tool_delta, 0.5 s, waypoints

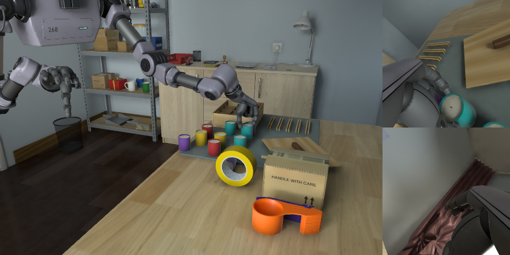R -322 200 781, 42 53 -74, 36 -84 -40, 96, tips 15 -12 123, 26 105 124, 5 106 125, -16 106 122, -40 102 103. L 211 406 1133, 0 100 0, -86 0 -51, 25, tips 13 -18 124, 23 -73 125, 5 -44 69, -11 -40 61, -27 -38 56. Base. Camera 496, -1 35 94, 100 2 0

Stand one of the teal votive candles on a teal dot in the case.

R500500500 L440458443500500500485t503480496i498518495m500500495r500499495l500499497
